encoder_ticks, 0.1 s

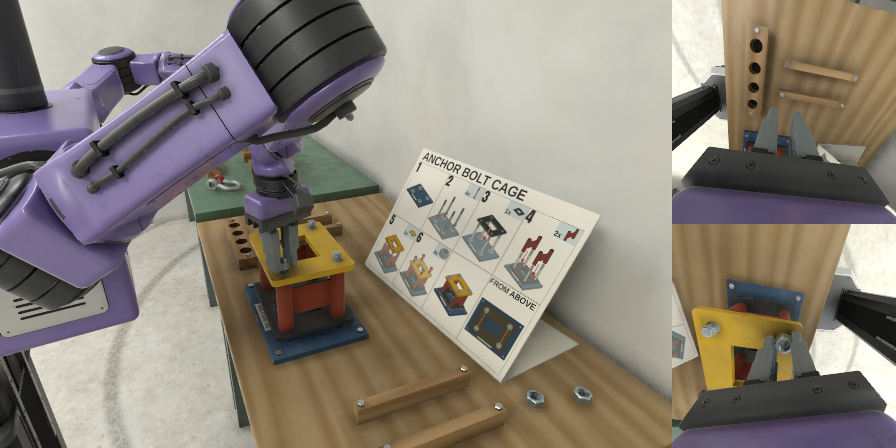R joints 130 29 58 127 94 75 136, 353 -70 170, 0 0 -100, -97 -26 0, 23. L joints 127 67 58 112 -43 -106 -21, 460 306 212, 0 0 -100, 100 -9 0, 20. Torso joints 743. Base. Camera 145 -677 538, 41 80 -43, 89 -46 -1
3532,2382,2705,3492,3113,2899,3592,23,3491,2814,2713,3325,1562,840,1811,20,743,0,0,2048

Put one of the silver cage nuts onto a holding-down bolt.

3531,2383,2709,3492,3111,2903,3452,34,3491,2815,2713,3326,1562,840,1811,20,743,0,0,2048
